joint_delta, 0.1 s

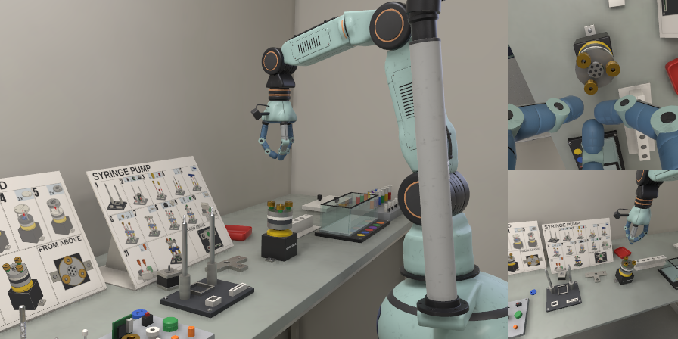R joints 12 2 97 1 74 31, 410 -84 1188, 0 -1 -100, 73 -69 1, 9, tips 0 -17 143, 9 5 141, -9 5 141. Torso joints 290. Base. Camera -259 1156 1340, 51 -85 -13, -86 -52 1

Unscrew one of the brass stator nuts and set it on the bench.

R497503498504497518520t500494503i511507505m489507505 B500500500
